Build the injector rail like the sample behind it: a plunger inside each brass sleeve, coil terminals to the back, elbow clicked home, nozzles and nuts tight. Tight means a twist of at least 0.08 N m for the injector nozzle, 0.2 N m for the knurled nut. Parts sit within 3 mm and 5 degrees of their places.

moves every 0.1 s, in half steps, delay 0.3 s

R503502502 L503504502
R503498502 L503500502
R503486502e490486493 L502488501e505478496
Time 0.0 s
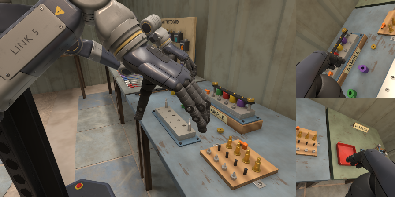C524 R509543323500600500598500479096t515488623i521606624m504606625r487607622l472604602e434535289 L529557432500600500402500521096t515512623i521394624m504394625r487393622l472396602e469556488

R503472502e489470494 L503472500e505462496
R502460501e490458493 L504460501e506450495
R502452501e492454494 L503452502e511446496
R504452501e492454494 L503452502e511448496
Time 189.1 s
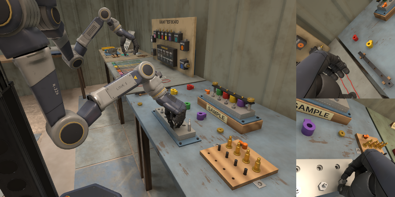C524 R522595397500600502588501452002t514534624i516557625m506545563r490542556l478541551e452564355 L470543514500600500401500484039t515480624i521425625m504426625r488425622l473423609e394546503

R504504501498548503500
R504504501t506517494i502488495r500501499
R504504501499502502500
hold
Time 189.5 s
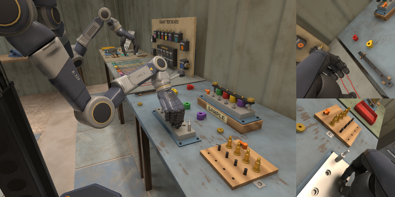C524 R522595397501600501536500407002t512534624i516557625m506545563r490542556l478541551e464559367 L470543514500600500401500484039t515480624i521425625m504426625r488425622l473423609e394546503

hold
R506504502499498502500t503509498i501493498
R507504500499496502500t500501500i500499500
R506504499500492503500t500498500i500501500
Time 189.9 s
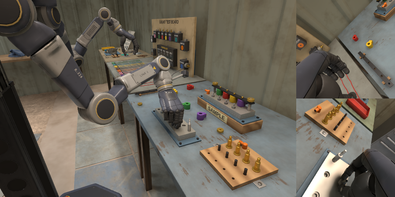C524 R522595397501600500533500406002t513534624i516558625m506545563r490543556l478541551e464559367 L470543513500600500401500484039t515480624i521425625m504426625r488425622l473423609e394546503

R504504501500484503500t501498500i500503500
R504506501499454502500t501497500i500504500
R503506502499420502500t501497500
R502506501499398502500
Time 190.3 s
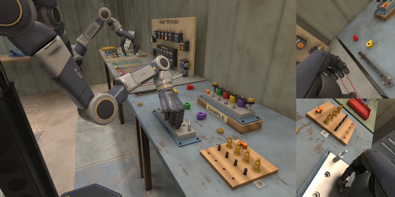C524 R522595397501600501537501407005t512532625i516559625m506545563r490543556l478541551e463559366 L470543514500600500401500484039t515480624i521425625m504426625r488425622l473423609e394546503

R502506501500390500500
R502506501500392500500i499501500
R502504501498396499500
R503504502498400499500
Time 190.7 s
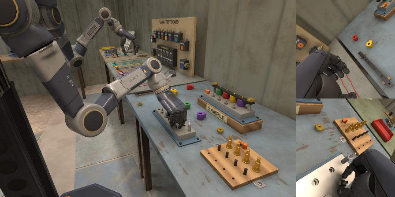C524 R522595397499600501584501445010t513529624i516562625m506545563r490543556l478541551e450565354 L470543513500600500401500484039t515480624i521425625m504426625r488425622l473423609e394546503

R503506502500406500500m500500501r500500501
R503506500501406498500i500501500m500501503r500499502l501498502
R503504500501404498500t501500500m500501504r500497503l501498503
R503506500500402500500i500501500m500499506r500497503l501498503
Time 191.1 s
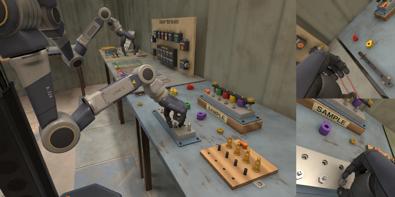C524 R522595398499600500598501519011t513529624i515563625m506545563r490543556l478541551e439567350 L470543514500600500401500484039t515480624i521425625m504426625r488425622l473423609e394546503

R504506501500396500500r500498503l500500504
R504506501500390500500t501500500m500499503r500501504l500500503e565488479
R502506501502388501500m500500502r500501504l500500503
R501506498500388503500m500500502
